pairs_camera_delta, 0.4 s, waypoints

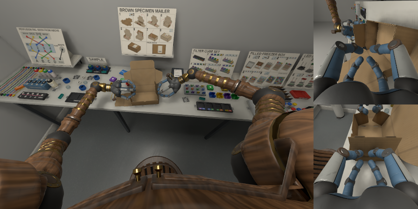R 33 -104 874, -78 41 47, 37 -30 88, 29, tips 0 -24 179, 24 0 178, 0 24 179, -24 0 179. L -181 -119 857, 97 5 24, -9 98 17, 33, tips 0 30 172, 23 0 170, 0 -23 170, -18 -2 168. Base. Head -8 56. Camera 763, 0 -56 -83

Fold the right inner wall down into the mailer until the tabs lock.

R: position x=+0 y=+1 z=+1 rotation rx=-0.1 ry=+0.0 rz=+0.0 grip=+1 thumb thumb_x=+0 thumb_y=-1 thumb_z=+0 index index_x=+1 index_y=+0 index_z=+0 middle middle_x=+0 middle_y=+0 middle_z=+0 ring ring_x=+0 ring_y=+0 ring_z=+0 | L: position x=+0 y=+4 z=+6 rotation rx=-0.6 ry=-1.0 rz=+0.8 grip=+46 thumb thumb_x=+0 thumb_y=+22 thumb_z=+8 index index_x=+24 index_y=+0 index_z=+9 middle middle_x=+0 middle_y=-25 middle_z=+9 ring ring_x=-35 ring_y=+3 ring_z=+12 | base forward=+0 left=+0 turn_left=+0.0
